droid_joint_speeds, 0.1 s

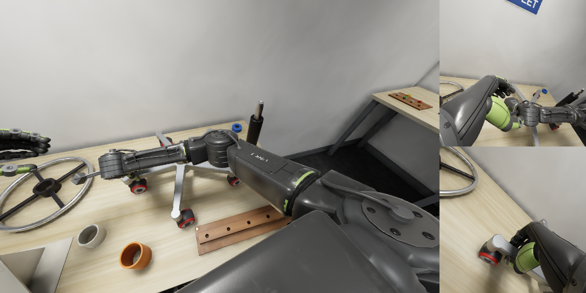R joints 71 -8 -88 70 34 -81 82, 524 142 108, 1 -1 -100, 100 -1 1, 19, tips 15 26 124, 19 60 125, 4 61 125, -13 61 122, -30 59 109. L joints 57 87 -39 120 117 -46 47, 422 230 400, -2 -82 -57, -100 2 1, 58, tips 15 -10 124, 21 -84 126, 4 -84 125, -12 -84 122, -28 -85 109. Torso joints 364. Base. Head -25 48. Camera 95 -29 631, 60 -28 -74, -42 -91 0

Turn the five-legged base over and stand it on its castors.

[0.00, 0.00, 0.00, 0.00, 0.00, 0.00, 0.00, 0.96, 0.000, 0.000, 0.000, 0.000, 0.000, 0.000, 0.000, 0.000, 0.000, -0.005, 0.002, 0.010, 0.002, -0.010, -0.002, 0.00, 0.00, 0.00, 0.00, 0.00, 0.00, 0.00, 0.39, 0.000, 0.000, 0.000, 0.000, 0.000, 0.000, 0.000, 0.000, 0.000, 0.000, 0.000, 0.000, 0.000, 0.000, 0.000, 0.000, 0.000, 0.000, 0.00, 0.00, 0.00]
